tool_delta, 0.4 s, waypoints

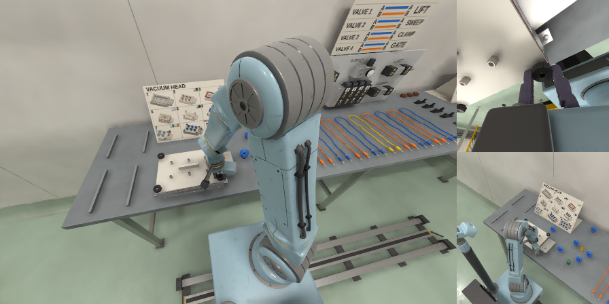R -48 545 347, 0 100 0, 99 0 -14, 28. Base. Camera 624, 0 75 66, 100 0 0

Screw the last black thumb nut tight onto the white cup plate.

R511504500500500599490 B500500500
